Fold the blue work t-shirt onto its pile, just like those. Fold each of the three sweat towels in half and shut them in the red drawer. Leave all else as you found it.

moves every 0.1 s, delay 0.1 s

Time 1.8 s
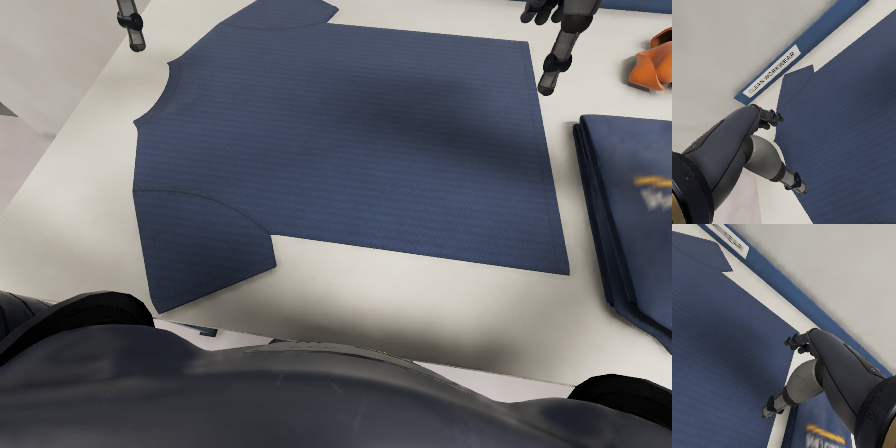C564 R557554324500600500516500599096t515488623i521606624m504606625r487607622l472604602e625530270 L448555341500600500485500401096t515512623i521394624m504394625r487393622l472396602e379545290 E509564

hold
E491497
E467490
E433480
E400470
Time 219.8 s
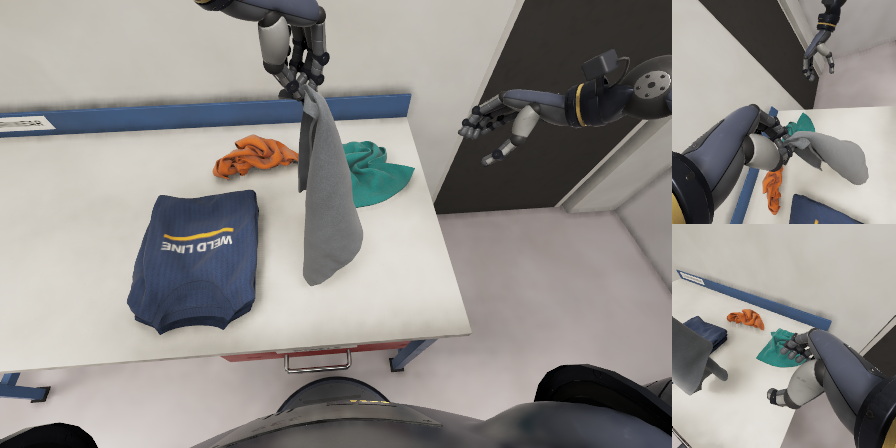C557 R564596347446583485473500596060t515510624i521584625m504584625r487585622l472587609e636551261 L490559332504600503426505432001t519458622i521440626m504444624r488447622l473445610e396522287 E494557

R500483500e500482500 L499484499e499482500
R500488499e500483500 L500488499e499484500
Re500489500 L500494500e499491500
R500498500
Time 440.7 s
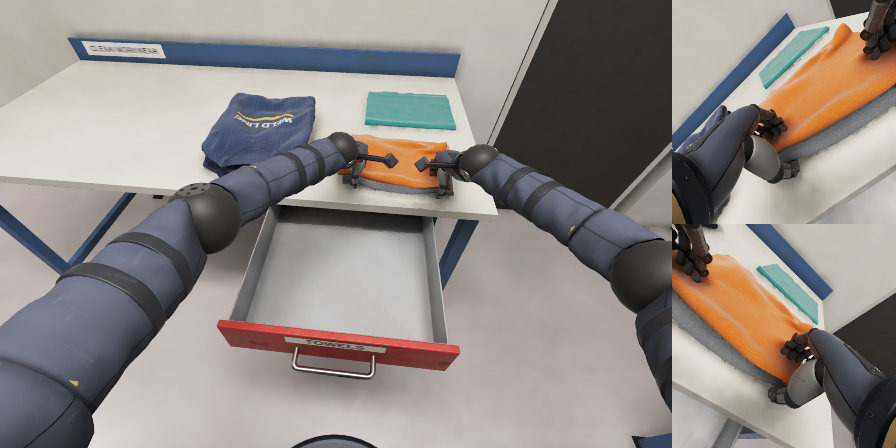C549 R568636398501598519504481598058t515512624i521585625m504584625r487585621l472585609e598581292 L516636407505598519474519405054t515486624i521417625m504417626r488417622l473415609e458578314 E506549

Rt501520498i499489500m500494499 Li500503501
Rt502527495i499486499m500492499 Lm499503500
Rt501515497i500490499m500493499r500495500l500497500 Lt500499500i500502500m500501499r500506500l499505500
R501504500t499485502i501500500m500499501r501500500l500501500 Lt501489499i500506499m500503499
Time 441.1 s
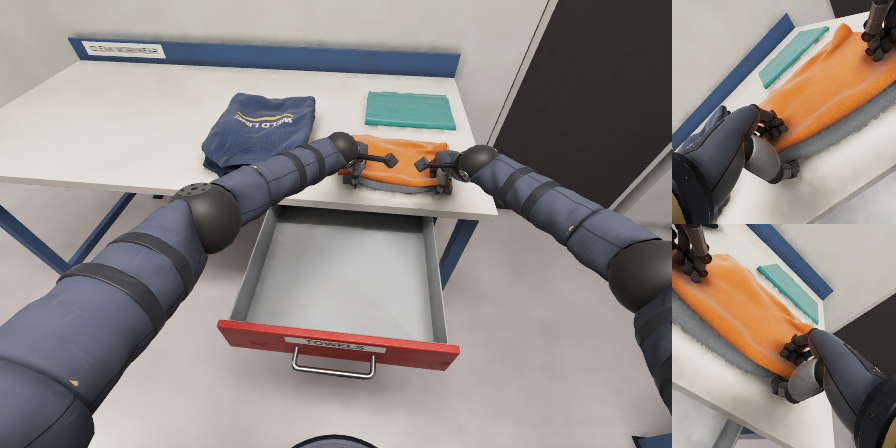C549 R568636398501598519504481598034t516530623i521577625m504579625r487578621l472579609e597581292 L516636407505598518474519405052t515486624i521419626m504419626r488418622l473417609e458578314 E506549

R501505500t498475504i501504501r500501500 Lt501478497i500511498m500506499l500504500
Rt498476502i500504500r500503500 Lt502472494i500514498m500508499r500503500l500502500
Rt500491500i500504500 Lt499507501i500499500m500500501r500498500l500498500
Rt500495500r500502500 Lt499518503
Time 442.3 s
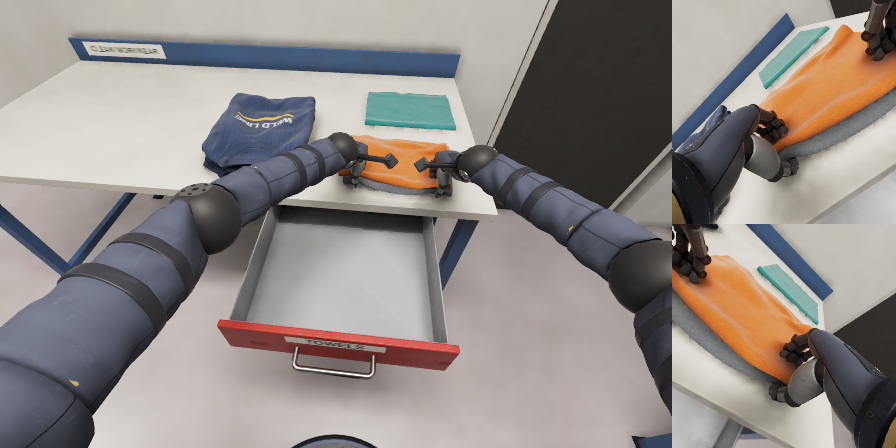C549 R568636398501598519504481598041t515521624i521576625m504577625r487575622l472576609e597581292 L516636407505598519474519405041t515479624i521423625m504423625r488425622l472424609e458578314 E506549

Rt501515496i500489498r500495500l500496500 Lt501484496i500511498m500506499r500503500l500503500
R501505499t498485503i500502501m500500501r500501500l500501500 Lt499512503i500500501m500502501r500499500l500499500
Rt498487504m500502501r500498500l500497500 L499506500t498514504i500497501m500503501r500502500l500501500
Rt499487503i500501501m500499501r500501500l501500500 Lt499508503i500499501m500499501r500503500l500503500
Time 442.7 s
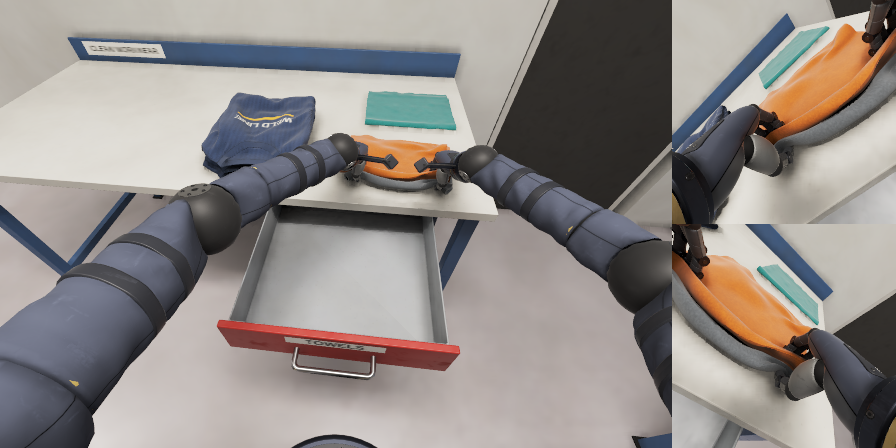C549 R568636398501598520504480598027t516530622i521571624m504573624r487571621l472574609e597581292 L516637407505598519474520405028t516470623i521428625m504426625r488427622l472425609e458578314 E506549

Rt500499501i500497501m500497501r500497500l500497500 Lt500491499i500504500m500501500r500504500
Lt502480495i500509498m500504499
Rt500500501i500501500m500499500r500497500l500498500 Lt503473490i500514496m500507498r500503500l500502500
Rt500507499i500497499m500498500r500496500l500496500 Lt499509501i500502500m500504501r500501500l500501500
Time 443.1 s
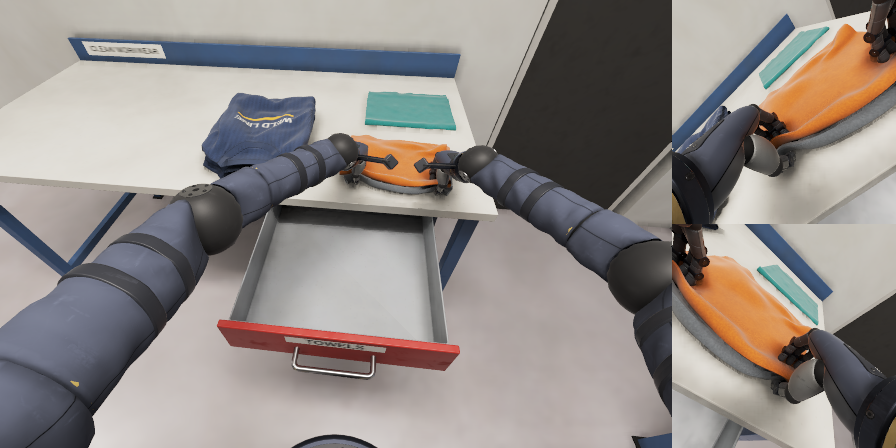C549 R568636398501598520503480598032t515524624i521570626m504572625r487570621l472571609e597581292 L516637407505598519474520405019t516463622i521430625m504428624r488430622l473429609e458578314 E506549

Rt500503500i500496500m500497500r500497500l500498500 Lt498513504i500497501r500503500l500502500
Rm500496501 Lt498509503i500499501m500499501r500502500
Rm500496500 Lt500490498i500504499m500501499r500502500
Rt500506499i500496499m500498500r500496500l500497500 Lt500499500i500500501m500501500r500503500l500502500
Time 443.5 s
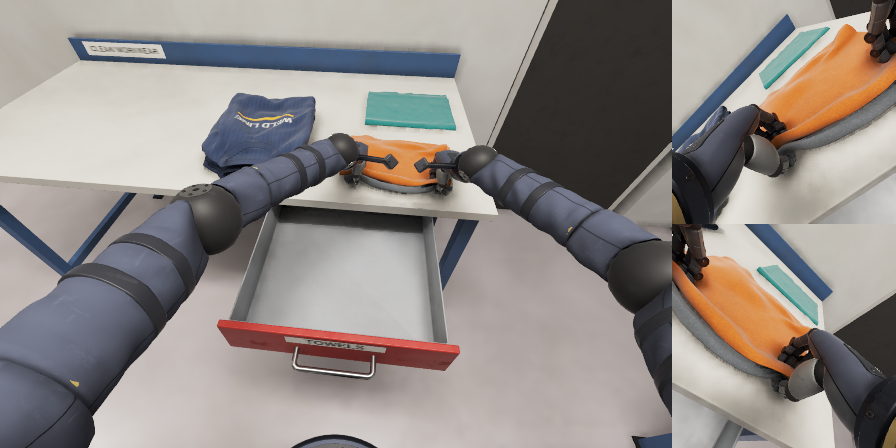C549 R568636399501598520503480598028t515527624i521569626m504570626r487568622l472569609e597581292 L516636407505598520474520405026t515471624i521431625m504429625r488432622l473431609e458578314 E506549

Rt501516496i500492498m500496499r500496500 Lt501492497i500504499m500504499l500502500
R501507499t500502499i500497499m500499499 L498507500t501486495i500509498m500506499l500502500
Rt500506498i499494498m500497499r500496500l501497500 Lt499503501i500505500m500504500r500503499
Rt499495501i499500500m500496500r500499500l501500500 Li500498501m500504501l500501500
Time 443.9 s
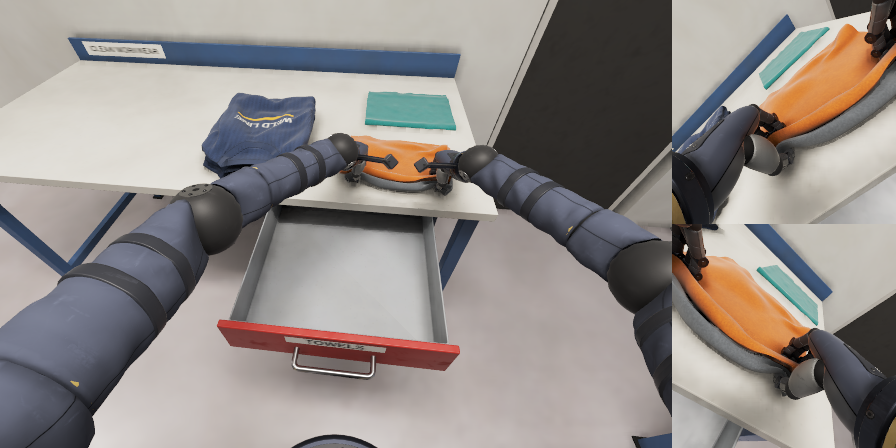C549 R568636398501598520503480598021t515532623i521567625m504569625r487565622l472566609e597581292 L516637408505598520474520406015t516461621i521432625m504431625r488434622l473433609e458578314 E506549

Rt500496501i500501500 Lt499504501i500501500m500501500l500501500
Lt501488496i500507498m500504499r500503500l500502500
Rt500505499i500497500m500499500r500498499l500499500 Lt500499500i500501500m500501500l500502500
Rt501517495i500492498m500496498 L499508499t500492498i500506499m500504499r500503500l500502500
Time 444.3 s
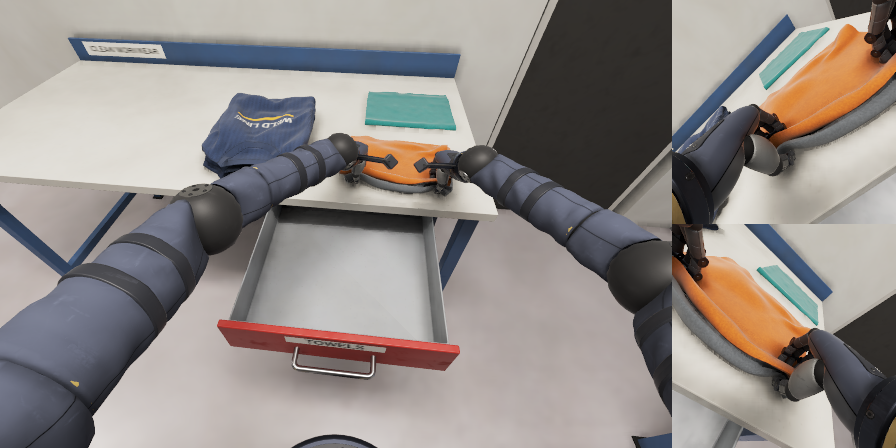C549 R568636398501598520503480598025t515528624i521568625m504568625r487565622l473566609e597581292 L516636408505598520474520406017t516464622i521433625m504432625r488435622l473434609e458578314 E506549

Rt502526490i499487496m501493497 Lt501485494i500511497m500506498
Rt503524491i499486496 Lt502477491i499515496m500508498
Rt502519492 Lt502481492i499513496
Rm500493498 Lt502484493
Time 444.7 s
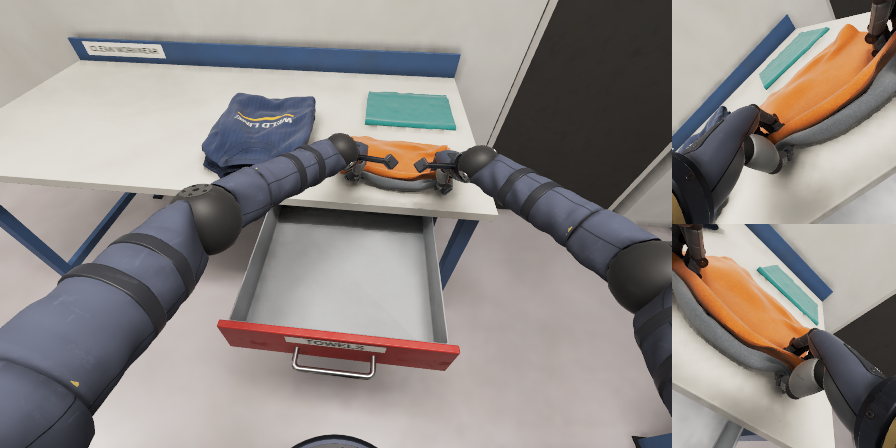C549 R568636398501598520503480598013t515538622i521566625m504567624r487564621l473565609e597581292 L516636407505598520474520406012t516460621i521435625m504433625r488436622l473436609e458578314 E506549

Rt500495502i500501500m500501501r500499500 Lt499506502i501500500m500500501
R502507500t501505499i500495499m500498500 Lt500498500i500504499m500502500
Rt500496502i501500500m500501501 Lt499505502i501500500m501500500
Rt500508498i500495499m500498500 L498508500t500493498i500505499m500503499
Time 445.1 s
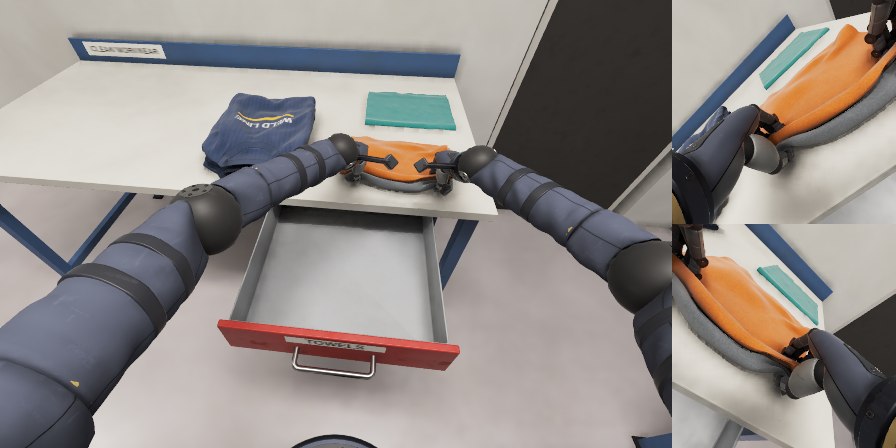C549 R568636399501598520503480598017t516535623i521567625m504568625r487564622l473565609e597581292 L516636408505598520474520406016t516464623i521433625m504433625r488436622l473436609e458578314 E506549

Rt502517494i500489498m500495499 Lt501483494i500511497m500506498
Rt502525490i499486496m500493498 Lt503476490i499514496m500508498
R502507500i499486496r500498500
Rt500502500i500496499m500498500l500499500 Li500514496r500502500l500501500
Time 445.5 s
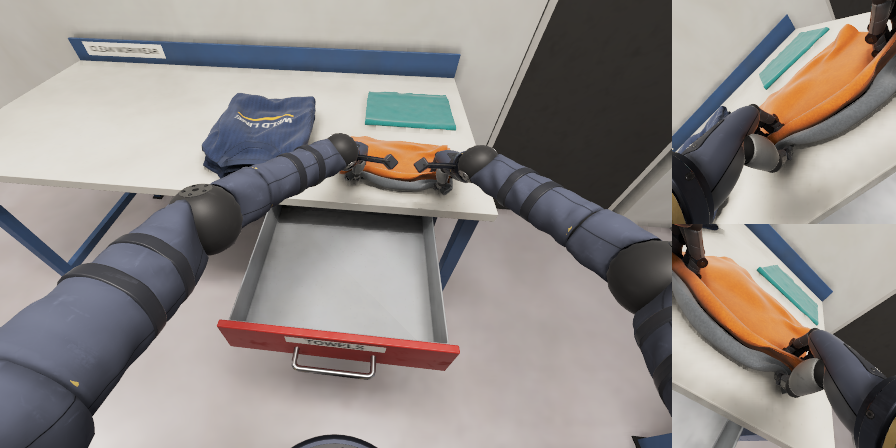C549 R568636399501598520503480598013t515539622i521566625m504567625r487564622l473565609e597581292 L516636407505598520474520406011t516460622i521435625m504433625r488436622l473436609e458578314 E506549

Rt501512496i500491498m500496499 Lt500499500i500502500m500501500l499500500
Rt500503499i500496499m500498500 Lt501489496i500508498m500504499l499500500
R502507500t501514495i500490498m500495499r500498500 Lt502479491i499513496m500507498
Rt503523490i499485495m501492498 Lt500497499i500503499m500502499
Lt501489496i500508498m500505499l501500500
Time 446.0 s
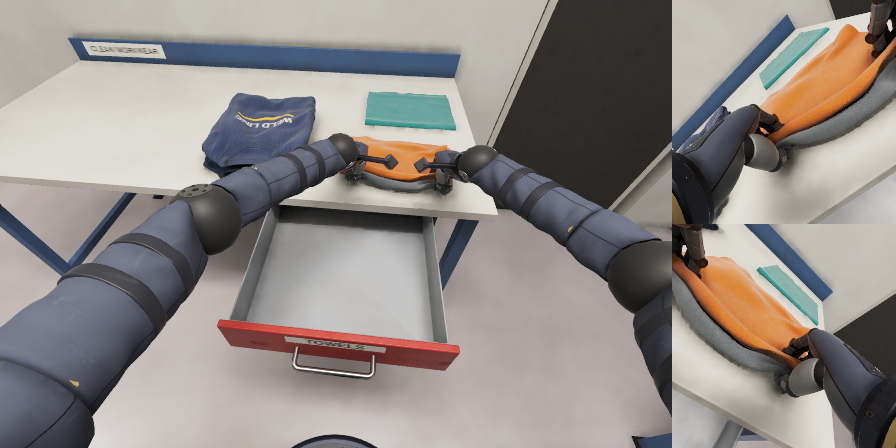C549 R568636398501598520503480598013t516538623i521566625m504567625r487563622l473564609e597581292 L516636407505598520474520406012t515460623i521434625m504433625r487437622l472436609e458578314 E506549

Rt500498501i500498500m500499500r501497499l500499500 Lt502481492i500512497m500507498
Rt501507498i500493498m500497499 Lt503479491i500513496
Rt502517493i500488496m500494498 Li500513496
R502507500t502521491i500486496m500493498 Lt502481492l500501500
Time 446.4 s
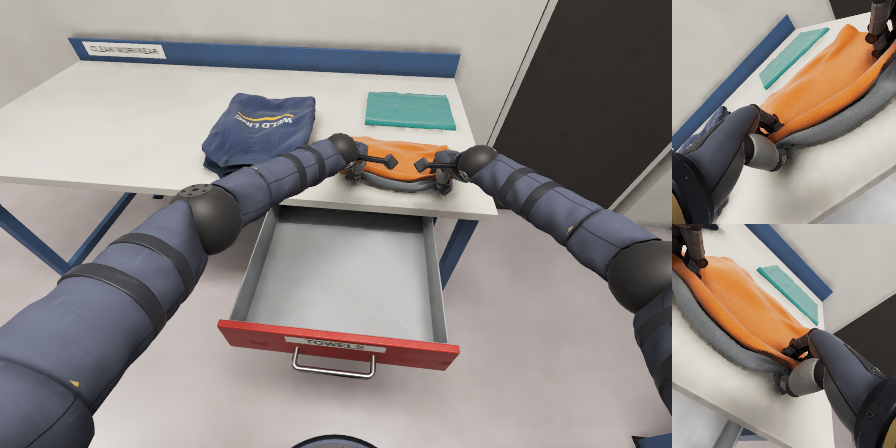C549 R568636399501598520503480598014t516537623i521565625m504567625r488563622l473563609e597581292 L516636407505598520474520406011t516459623i521435625m504433625r487437622l473436609e458578314 E506549

Rt502519492 Lt502483492i499512497
Rt502519492 Lt502483493i499511497
Lt502484493m500506498
Rt502518493i499487496 L498507500t502485493i500511497
Rt501517493m500494498 Lt500499500i500502500m501501500l500499500
Rt500501500i499497499m500499500r500498500 Lt501493498i500506499m501503500
Rt501510497i500492498m500496499 Lt500498500i500503500m500501500
Rt502520492i499486496m500493498 Lt501486495i500509498m500505499
Rt502525489i499484495m500492497 Lt503477489i500514495m500508497l499501500
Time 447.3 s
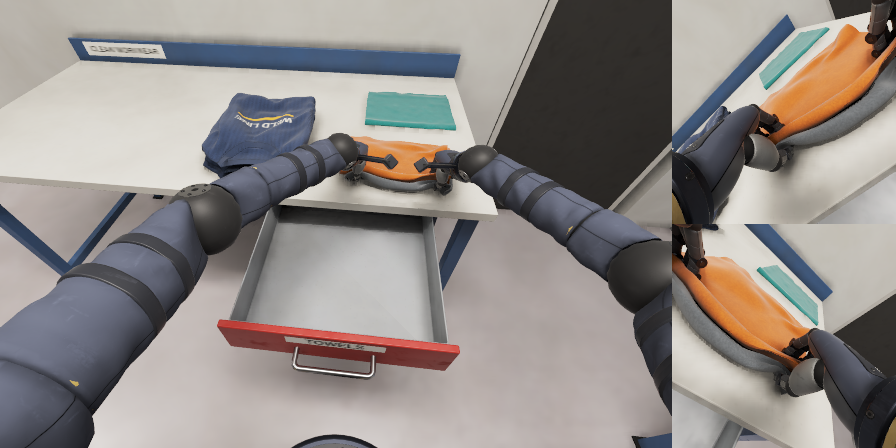C549 R568636399501598520503480598015t516537624i521566625m504567625r488563622l473563609e597581292 L516636407505598520474520406013t516461623i521434625m504433625r487436622l473436609e458578314 E506549

Lt499504501i501500500m500505500r500504499l499502500
Lt500496499i500505499m500502500r500503499l500501500
Lt501485494i499511497m500505498
Lt503474488i499516495m500507497
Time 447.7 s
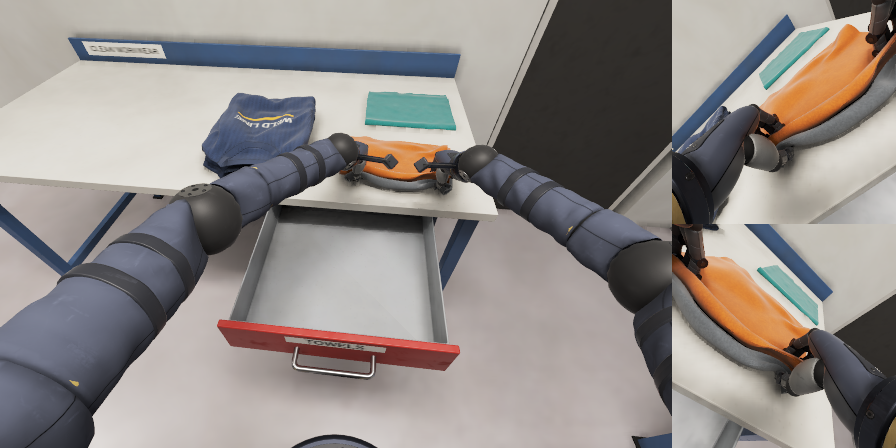C549 R568636398501598520503480598012t515539623i520565625m504567625r487563622l473563609e597581292 L516636407505598520474520406015t516463624i521434625m504434626r487438622l472437609e458578314 E506549

hold
hold
Ri500484495 Lt503478490
hold
Rr500497499
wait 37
Rt500501500i500497499m500499500r500498500 Lt500499500i500502500m500501500r500501500
Rt501510497i500492498m501497499 Lt501490496i500507498m500503499
Rt502520492i500486496m501494498 Lt502480491i500512496m500506498
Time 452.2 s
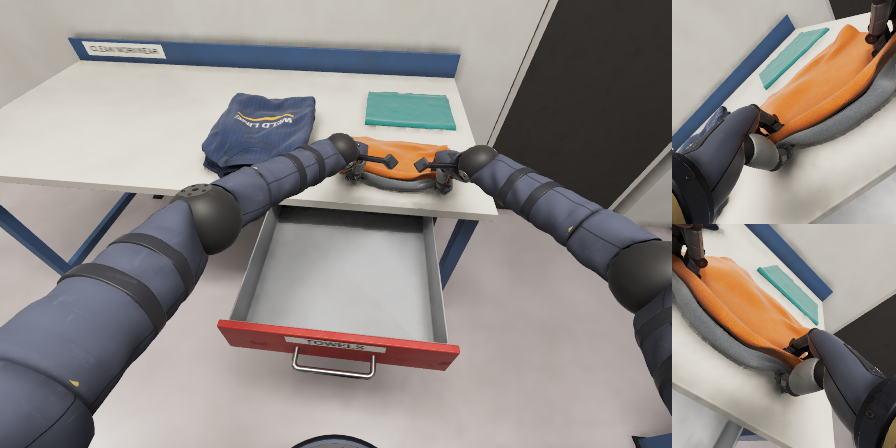C549 R568636398501598520503480598014t516537623i521566625m504567625r487563622l473563609e597581292 L516636407505598520474520406012t515461623i521435625m504433625r487437622l473437609e458578314 E506549

Rt503525489i499484495m500492498 Lt503476488i500515495m501508497
Ri499484495 Lt503477489
hold
Rm501492497
Lm500507498
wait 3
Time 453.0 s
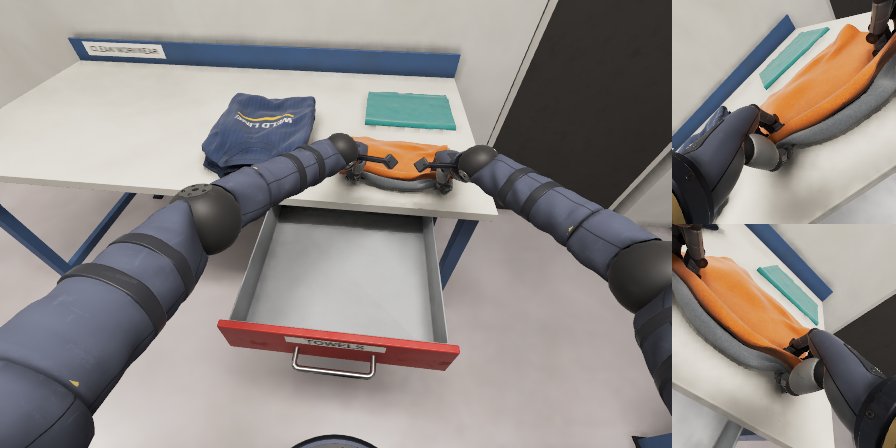C549 R568636398501598520503480598012t516539623i521566625m504567625r487563622l473563609e597581292 L516636407505598520474520406010t516459623i521435625m504433625r487437622l473437609e458578314 E506549

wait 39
Rt500501500i500497499m500499500 Lt500500501i499501500m500501500l500499500
Rt501510496i500492498m500496499 Lt501491496i499506498m500503499
Rt502521491i500486496m500493498 Lt502480491i499512496m500506498
Rt503525489i499484495m500492497 Lt503476489i499515496m500507498
hold
Lm500507498
R502506500
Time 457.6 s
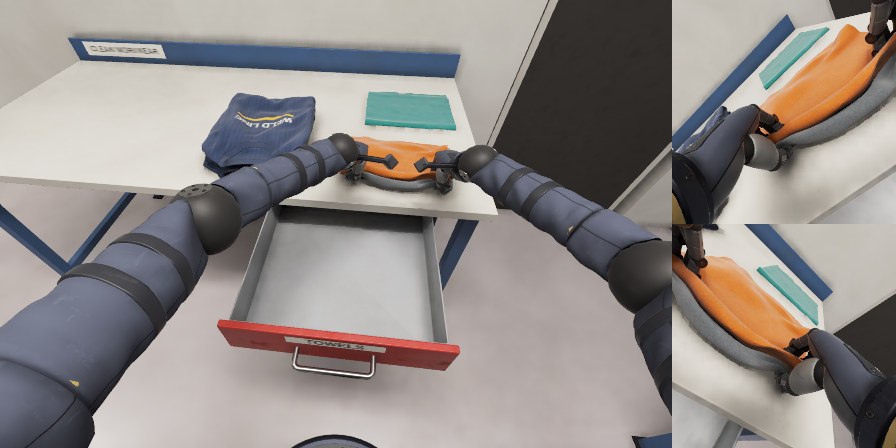C549 R568636398501598520503480598012t516539623i520566625m504567625r487562622l473563609e597581292 L516636407505598520474520406010t515459623i520435625m504433625r487437622l473437609e458578314 E506549

hold
hold
Ll500501500
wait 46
R502505500 L498506500498499501500
R502502500498500500500 L498503500
R502498500497500500500t503523489 L498500500497499501500
R502494500497501500500 L498496500496500501500
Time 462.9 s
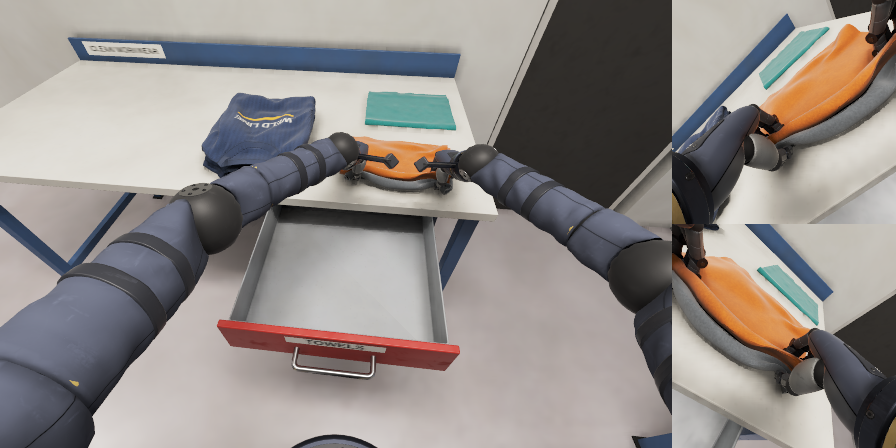C549 R568635398501598518503481598012t516539623i520566625m504566625r487563622l473563609e597580292 L516636407505598519474519405010t515459623i520435625m504433625r487437622l473437609e458577314 E506549

R501491500497501500500 L498491500496500501500t500502501i501501500m500500501
R501488500497500500500 L499488500497499501500t501492497i500507498m500502499
R500486500498500500500 L500487500497499501500t502481492i500513496m500506498
R501486500498500500500 L500487500t500503501i500501500m500504500r500504500l499503500
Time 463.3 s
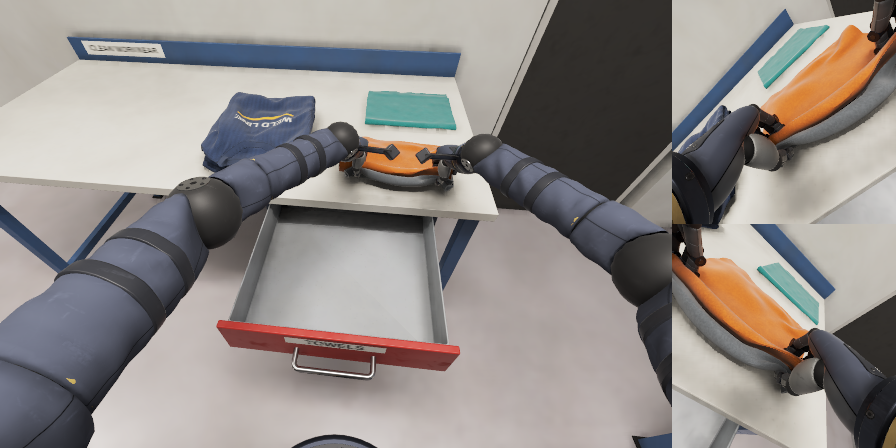C549 R568631398501599514503486599012t516540623i520566625m504566625r487563623l473563609e597577292 L516632407503599514475514404012t515461624i521435625m504433625r487438622l473437609e459574314 E506549

R500486500498500500500 L500487500498500501500m500504500r500506500l499505500
R500487501497500500500 L499487500497500501500t500496499i500504499m500501500r500501499l499500500
R500488500 L500488500t501481493i500511497m501504498r500500499l500499500
R500489500498501500500 L500489501498500500500t499494500i500506500m500505500r500506500l500505500
